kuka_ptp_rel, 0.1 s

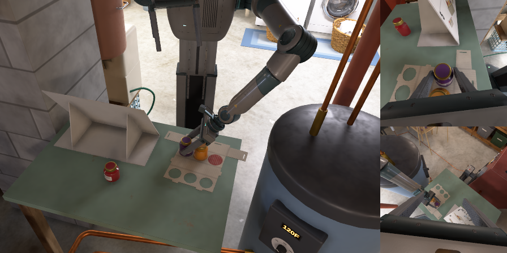R joints 141 30 -114 127 -81 59 72, 528 -65 501, 46 18 -87, 37 -93 0, 126. L joints 92 13 -145 98 40 6 -143, 523 -34 33, -5 -64 -77, -100 7 0, 65. Torso joints 909. Base. Camera 1425 -8 951, -75 -1 -67, -4 100 3

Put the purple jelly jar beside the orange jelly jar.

R: PTP_REL {A1 -1.83, A2 1.02, A3 -1.17, A4 -0.75, A5 -1.30, A6 -0.43, A7 -1.06}
R: GRIP(96.0)
L: PTP_REL {A1 1.30, A2 0.80, A3 -0.44, A4 1.28, A5 -0.17, A6 0.26, A7 0.19}
L: GRIP(74.5)
